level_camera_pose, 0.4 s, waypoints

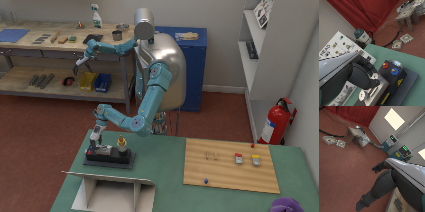R -567 1034 1642, 0 100 0, -97 0 -25, 96, tips 15 -12 123, 21 106 124, 4 106 125. L -378 1163 1052, 0 100 0, 40 0 92, 19, tips 15 -29 125, 24 -62 126, 6 -63 126. Base. Camera 1283, -1 64 77, 100 1 0
R358758661500600500403500475096t500500500i500500500m500500500 L405791513500600500540500592019t500500500i500500500m500500500 B500500500

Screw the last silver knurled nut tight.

L406791513501600500591499542001t501488497i499508498m500504498
